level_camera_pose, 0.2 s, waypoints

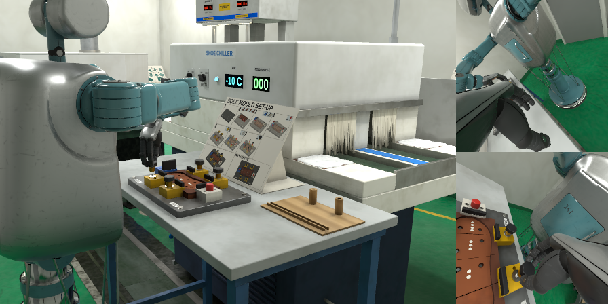R -239 341 1331, 0 100 0, -28 0 -96, 24, tips 15 28 124, 24 67 125, 7 67 125. L -498 289 1590, 0 100 0, -40 0 92, 64, tips 15 -7 124, 21 -87 126, 4 -86 125. Base. Camera 442, 0 23 97, 100 -1 0
R440585583500600500472500404024t500500500i500500500m500500500 L375572648500600500460500592064t500500500i500500500m500500500 B500500500

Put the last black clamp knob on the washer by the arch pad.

R440587583500600500472500404009t500512497i498494498m500493498 L375572648500600500460500592065 B500501500
